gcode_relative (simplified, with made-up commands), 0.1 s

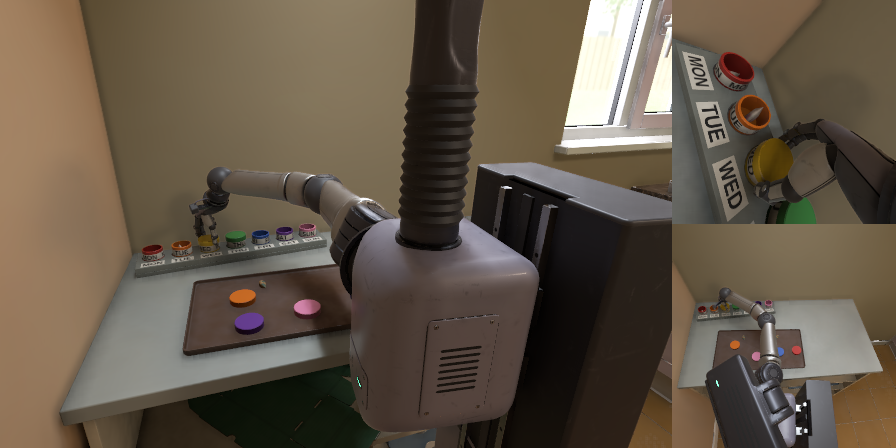R 400 -677 57, -4 2 -100, 61 -79 -4, 56, tips 13 4 104, 20 72 105, 5 72 105, -8 36 47. Base. Camera 210 344 461, -16 -92 -35, -99 17 0

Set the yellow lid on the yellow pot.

G91 G1 X-0.6 Y1.5 Z9.1 A0.0 B0.0 C0.2 S63.6
M100 (thumb) 0.0 -1.7 0.0
M100 (index) 0.0 2.7 0.0
M100 (middle) 0.0 2.2 0.0
M100 (ring) 0.0 -0.5 2.0
